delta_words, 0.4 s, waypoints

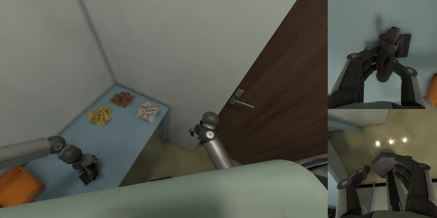R 218 722 292, 0 100 2, 85 1 -52, 57, tips 0 -38 145, 23 36 147, 0 36 147, -23 36 147. L -446 796 139, -5 100 -6, -71 -8 -70, 9, tips 0 12 143, 23 -12 146, 0 -15 146, -23 -11 145. Base. Head -9 54. Camera 1658, 0 81 58, 100 0 0

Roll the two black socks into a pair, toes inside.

R right 0 open 1t500500500i500501500m500500500r500500500 L left 6 up 6 near 7 tipaway 11 ccw 1 tipright 11 close 9t500496498i500502499m500504499r500502500 B500500500
